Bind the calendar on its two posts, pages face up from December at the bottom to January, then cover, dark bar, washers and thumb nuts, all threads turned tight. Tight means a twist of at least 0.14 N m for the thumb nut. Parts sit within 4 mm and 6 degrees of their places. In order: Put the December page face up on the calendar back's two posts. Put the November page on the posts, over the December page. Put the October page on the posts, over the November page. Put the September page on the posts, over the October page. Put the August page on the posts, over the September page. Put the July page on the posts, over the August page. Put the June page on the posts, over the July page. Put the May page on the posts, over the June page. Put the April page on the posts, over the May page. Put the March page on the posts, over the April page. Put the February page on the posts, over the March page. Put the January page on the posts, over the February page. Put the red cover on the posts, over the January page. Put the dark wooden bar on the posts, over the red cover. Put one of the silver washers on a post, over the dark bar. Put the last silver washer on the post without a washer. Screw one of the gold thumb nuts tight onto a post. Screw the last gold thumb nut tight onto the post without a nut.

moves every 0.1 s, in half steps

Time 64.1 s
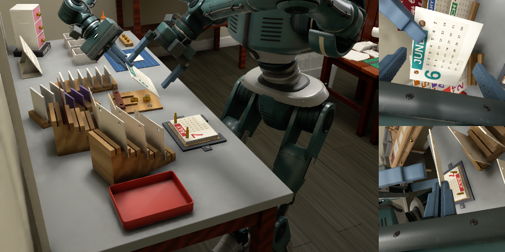C530 R462611517572558462432570479001e440569611 L471614514433571480568570521110e554551472

L477522493
L489510496
L496502499
hold
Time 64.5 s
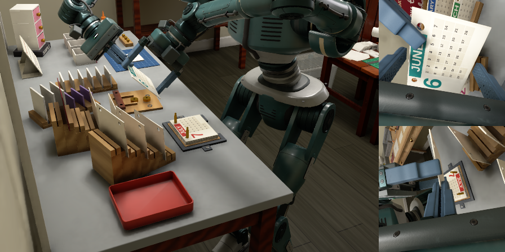C530 R462611517572558462432570479001e440569611 L467618513432570479567571521110e552553472

hold
L500500500500500500485
hold
hold
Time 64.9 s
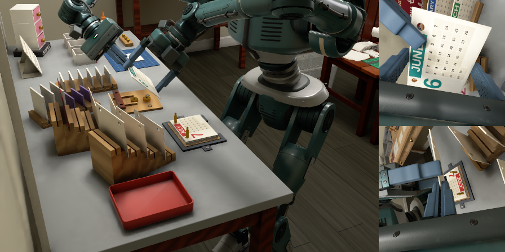C530 R462611517572558462432570479001e440569611 L467618513432570479567571521100e552553472

hold
hold
L502500501500500500494
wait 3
R498500499500500500515
